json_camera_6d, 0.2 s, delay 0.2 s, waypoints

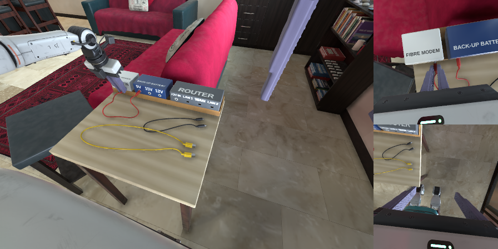R 184 -32 211, 0 66 75, 93 28 -24, 128. L -302 -164 717, 10 41 91, 95 25 -21, 11. Base. Camera 483, 0 -67 -75
{"right": {"position": [0.184, -0.032, 0.211], "rotation": [0.367, -0.695, 0.618, 0.930, 0.275, -0.243], "gripper": 0.128}, "left": {"position": [-0.302, -0.164, 0.717], "rotation": [0.311, -0.877, 0.367, 0.946, 0.246, -0.214], "gripper": 0.011}, "base": [0.000, 0.000, 0.000]}

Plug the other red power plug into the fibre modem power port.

{"right": {"position": [0.185, -0.033, 0.211], "rotation": [0.367, -0.695, 0.619, 0.930, 0.275, -0.243], "gripper": 0.128}, "left": {"position": [-0.298, -0.173, 0.724], "rotation": [0.312, -0.876, 0.369, 0.945, 0.245, -0.217], "gripper": 0.000}, "base": [0.000, 0.000, -0.001]}
